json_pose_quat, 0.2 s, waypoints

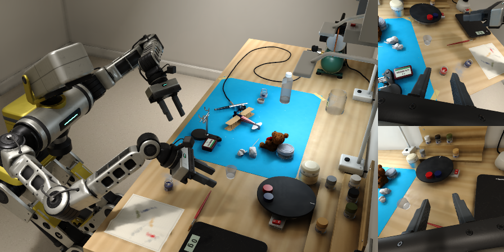R 674 -96 134, 76 35 -55, 42 -91 1, 45. L 462 123 164, 66 -39 -65, -50 -87 0, 40. Camera 972 -964 935, -32 76 -56, 92 39 1
{"right": {"position": [0.674, -0.096, 0.134], "rotation": [0.100, -0.859, -0.192, -0.463], "gripper": 0.045}, "left": {"position": [0.462, 0.123, 0.164], "rotation": [0.111, 0.876, -0.235, 0.406], "gripper": 0.040}}

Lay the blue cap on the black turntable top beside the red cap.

{"right": {"position": [0.658, -0.102, 0.145], "rotation": [0.101, -0.864, -0.200, -0.451]}, "left": {"position": [0.462, 0.124, 0.164]}}
